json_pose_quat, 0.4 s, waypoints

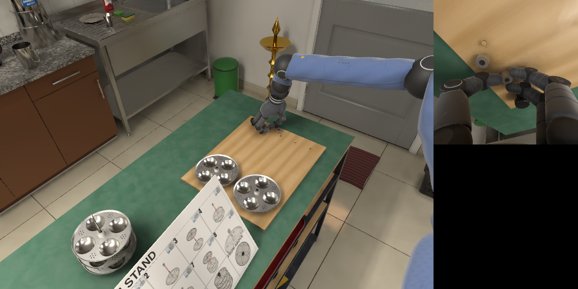R 918 -523 15, 20 0 -98, 28 96 6, 8, tips 0 -17 158, 15 15 160, -15 11 160. Base. Camera 175 240 894, 62 -40 -68, -58 -81 -4
{"arm": {"position": [0.918, -0.523, 0.015], "rotation": [0.101, 0.143, 0.985, 0.015], "gripper": 0.008, "thumb": [0.000, -0.017, 0.158], "index": [0.015, 0.015, 0.160], "middle": [-0.015, 0.011, 0.160]}, "base": [0.000, 0.000, 0.000]}

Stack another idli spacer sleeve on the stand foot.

{"arm": {"position": [0.917, -0.517, 0.053], "rotation": [0.101, 0.143, 0.984, 0.015], "gripper": 0.000, "thumb": [0.000, -0.010, 0.156], "index": [0.015, 0.007, 0.157], "middle": [-0.015, 0.007, 0.158]}}
